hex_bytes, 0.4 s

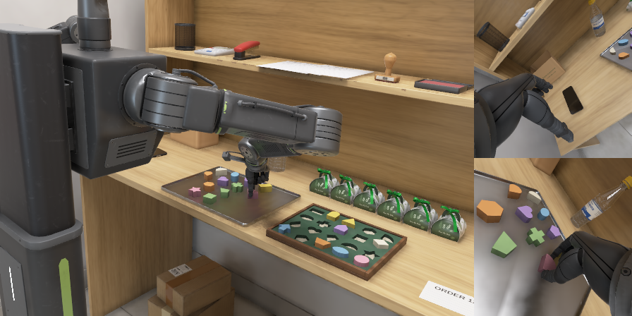R 71 527 1218, 0 100 0, 19 0 98, 15, tips 12 19 105, 12 56 106, 5 37 62, -8 34 55, -18 33 50. L -391 271 1424, 0 100 0, -66 0 -75, 81, tips 13 10 103, 18 -89 104, 3 -90 105, -11 -90 102, -24 -88 86. Base. Camera 552, 2 33 94, 100 -5 0

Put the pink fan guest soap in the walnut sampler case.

7EC7F973B800800800FFF7F785E7F28067AD7F18018017C68017FE7D77FE8077CA800800800800800800000800800800800800800800800800800800800800800800800800800
